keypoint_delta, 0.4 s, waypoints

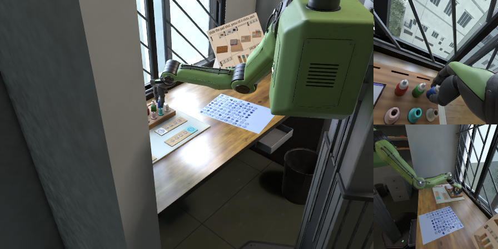R -130 740 1265, -4 100 3, -41 -4 91, 16, tips 15 30 125, 24 61 126, 6 61 125, -10 43 56. Base. Camera 1552, -1 57 82, 100 2 0

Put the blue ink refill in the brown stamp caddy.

R500506499493500514505501487t502516495i499490496m500495498r500499500
